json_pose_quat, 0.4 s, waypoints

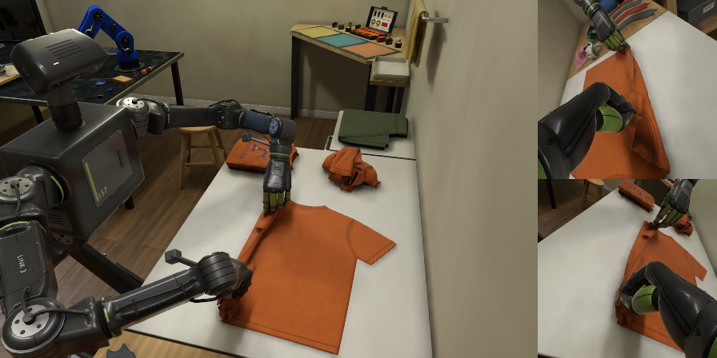R 449 -149 43, -19 0 -98, 6 100 -2, 0, tips 15 44 122, 20 58 125, 3 56 125, -12 53 122, -27 55 109. L 478 164 73, -8 -1 -100, -16 99 1, 0, tips 17 -52 120, 23 -58 127, 4 -52 125, -12 -47 122, -28 -49 109. Base. Camera 729 -707 776, -23 80 -56, 96 27 -2
{"right": {"position": [0.449, -0.149, 0.043], "rotation": [0.098, -0.030, -0.995, 0.005], "gripper": 0.000, "thumb": [0.015, 0.044, 0.122], "index": [0.020, 0.058, 0.125], "middle": [0.003, 0.056, 0.125], "ring": [-0.012, 0.053, 0.122], "little": [-0.027, 0.055, 0.109]}, "left": {"position": [0.478, 0.164, 0.073], "rotation": [0.039, 0.078, -0.996, 0.000], "gripper": 0.000, "thumb": [0.017, -0.052, 0.120], "index": [0.023, -0.058, 0.127], "middle": [0.004, -0.052, 0.125], "ring": [-0.012, -0.047, 0.122], "little": [-0.028, -0.049, 0.109]}, "base": [0.000, 0.000, 0.000]}

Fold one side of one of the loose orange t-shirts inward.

{"right": {"position": [0.471, -0.150, 0.039], "rotation": [0.150, -0.029, -0.988, 0.006], "thumb": [0.017, 0.058, 0.116], "index": [0.020, 0.048, 0.122], "middle": [0.004, 0.052, 0.123], "ring": [-0.012, 0.054, 0.122], "little": [-0.027, 0.054, 0.109]}, "left": {"position": [0.525, 0.163, 0.054], "rotation": [0.084, 0.050, -0.995, 0.000], "thumb": [0.018, -0.061, 0.116], "index": [0.020, -0.040, 0.120], "middle": [0.004, -0.048, 0.123]}}
